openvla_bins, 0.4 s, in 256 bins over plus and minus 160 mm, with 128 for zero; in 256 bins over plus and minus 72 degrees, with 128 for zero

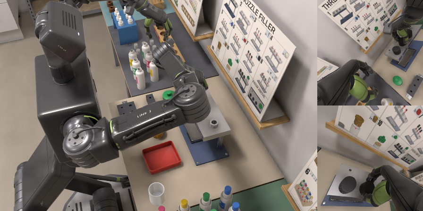R 131 -56 1303, 5 67 74, 100 0 -7, 32, tips 16 21 124, 24 67 125, 7 69 125, -10 41 59, -21 40 54. L -3 -286 1391, 5 67 74, -100 -3 9, 46, tips 16 -16 124, 24 -77 126, 6 -77 125, -10 -40 66, -21 -39 60. Base. Camera 1151, -5 -67 -74

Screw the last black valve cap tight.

128 128 127 132 183 188 48 128 128 128 128 128 128 128 128 128 128 129 127 128 129 127 128 128 128 128 128 128 122 128 128 128 128 128 128 128 128 128 128 128 128 128 128 128 128 128 128
